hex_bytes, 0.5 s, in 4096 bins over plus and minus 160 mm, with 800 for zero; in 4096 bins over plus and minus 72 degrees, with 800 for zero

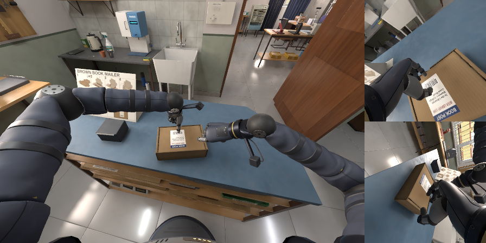R 123 443 318, -2 88 48, -100 -1 -2, 22, tips 17 21 106, 17 73 107, 6 43 74, -10 40 66, -22 39 59. L -20 480 422, 0 98 -20, 2 -20 -98, 22, tips 15 -21 124, 15 -72 125, 7 -43 74, -10 -40 66, -21 -39 60. Base. Head 0 46. Camera 587, 0 72 70, 100 0 0

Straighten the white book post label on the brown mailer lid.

71F4CE653800800800C4D80080080080080080080080080080080080080080080080A97490E912808802C50800800800800800800800800800800800800800800800800800800800800
